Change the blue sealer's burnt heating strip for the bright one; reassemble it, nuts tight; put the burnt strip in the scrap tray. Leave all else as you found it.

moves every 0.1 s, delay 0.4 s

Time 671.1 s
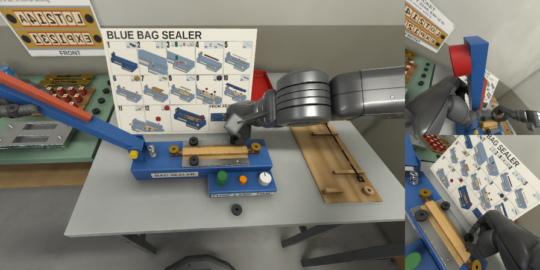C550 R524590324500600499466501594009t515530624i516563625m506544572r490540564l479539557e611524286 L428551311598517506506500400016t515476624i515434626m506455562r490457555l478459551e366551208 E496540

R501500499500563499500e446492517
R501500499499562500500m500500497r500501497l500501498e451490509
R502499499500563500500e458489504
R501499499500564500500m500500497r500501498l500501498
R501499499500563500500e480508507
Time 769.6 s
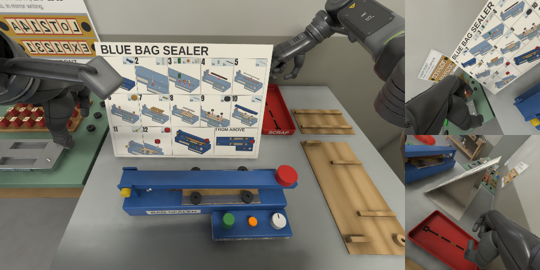C550 R563581376501600500400501493010t518529606i518565608m506543574r490540566l479539560e585537305 L448556301474597498508500400037t515489624i514418625m506456574r490460566l479461559e386509255 E496540

R522487470i499508510e537490474
R522487471
R522488471t500498502
R522487471
R522488471
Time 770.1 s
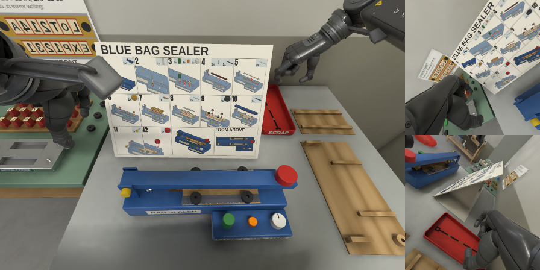C550 R570577367500600500400500493037t515511614i515584616m506543574r490540566l479539560e600531297 L448556301474597498508500400037t515489624i514418625m506456574r490460566l479461559e386509255 E496540

R523488471
R522487471
R522487471
R519489474
R515491480
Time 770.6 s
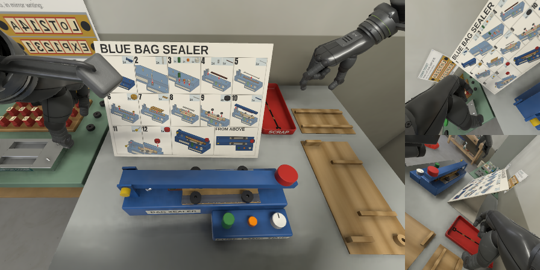C551 R582571353500600501400500493043t515507620i515586620m506543574r490540566l479539560e616528282 L448555301474597498508500400037t515489624i514418625m506456574r490460566l479461559e386509255 E496540

R508494488
hold
hold
hold
hold
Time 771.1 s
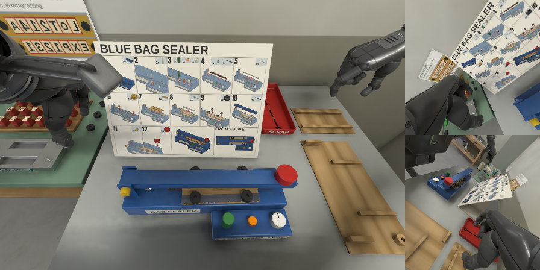C550 R593566340500600500400500493043t515507620i515586620m506543574r490540566l479539560e625529270 L448555301474597498508500400037t515489624i514418625m506456574r490460566l479461559e386509255 E496540

hold
hold
hold
hold
hold
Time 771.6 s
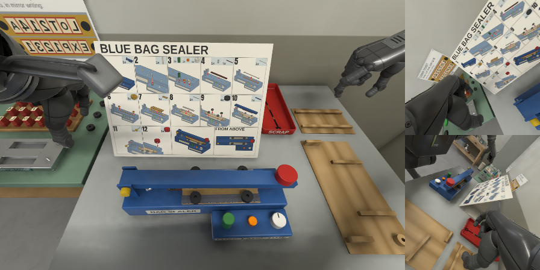C551 R594565339500600500400500493043t515507620i515586620m506543574r490540566l479539560e626530269 L448555301474597498508500400037t515489624i514418625m506456574r490460566l479461559e386509255 E496540

hold
hold
hold
hold
hold
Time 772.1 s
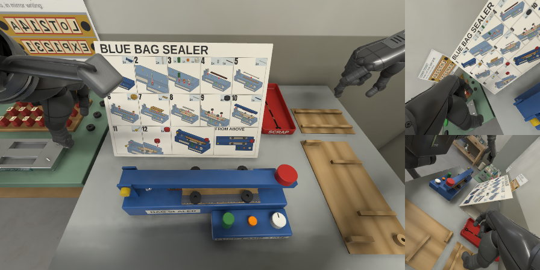C550 R594565339500600500400500493043t515507620i515586620m506543574r490540566l479539560e626530269 L448555301474597498508500400037t515489624i514418625m506456574r490460566l479461559e386509255 E496540

done
